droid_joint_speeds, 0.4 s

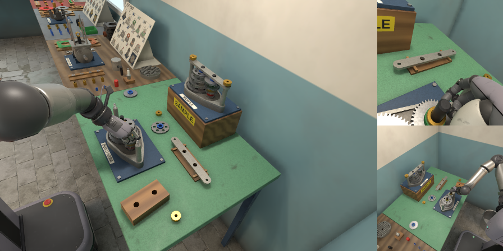R joints 137 44 35 133 62 71 -18, 462 -159 95, 35 26 -90, 44 -90 -9, 24, tips 13 14 91, 14 64 92, 5 37 62, -9 34 55. Torso joints 662. Base. Camera 301 -685 636, 46 59 -67, 84 -54 10

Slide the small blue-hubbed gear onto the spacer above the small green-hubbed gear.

[0.16, 0.07, 0.09, 0.00, 0.20, 0.07, -0.19, 0.71, 0.000, 0.000, 0.000, 0.000, 0.000, 0.000, 0.000, 0.000, 0.000, 0.000, 0.000, 0.000, -0.001, 0.000, 0.000, 0.000]
